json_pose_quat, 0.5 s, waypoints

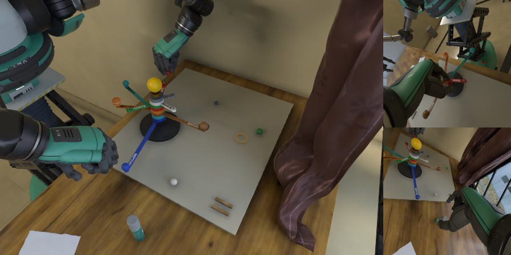R 541 -131 234, 0 0 -100, 49 87 0, 36, tips 15 12 124, 15 82 125, 6 43 74, -10 40 66, -22 39 59. L 434 272 181, 1 0 -100, 56 83 1, 5, tips 15 -32 125, 16 -60 126, 6 -44 67, -10 -42 59, -21 -41 54. Base. Camera 838 -269 641, -34 58 -74, 86 50 0
{"right": {"position": [0.541, -0.131, 0.234], "rotation": [0.000, -0.255, -0.967, -0.002], "gripper": 0.036, "thumb": [0.015, 0.012, 0.124], "index": [0.015, 0.082, 0.125], "middle": [0.006, 0.043, 0.074], "ring": [-0.010, 0.040, 0.066], "little": [-0.022, 0.039, 0.059]}, "left": {"position": [0.434, 0.272, 0.181], "rotation": [0.004, 0.293, 0.956, 0.002], "gripper": 0.005, "thumb": [0.015, -0.032, 0.125], "index": [0.016, -0.060, 0.126], "middle": [0.006, -0.044, 0.067], "ring": [-0.010, -0.042, 0.059], "little": [-0.021, -0.041, 0.054]}, "base": [0.000, 0.000, 0.000]}

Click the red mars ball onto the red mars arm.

{"right": {"position": [0.542, -0.131, 0.234], "little": [-0.021, 0.039, 0.059]}, "left": {"position": [0.419, 0.277, 0.149], "rotation": [-0.005, 0.343, 0.939, -0.001], "gripper": 0.000, "thumb": [0.016, -0.038, 0.123], "index": [0.017, -0.054, 0.124], "little": [-0.021, -0.040, 0.055]}}
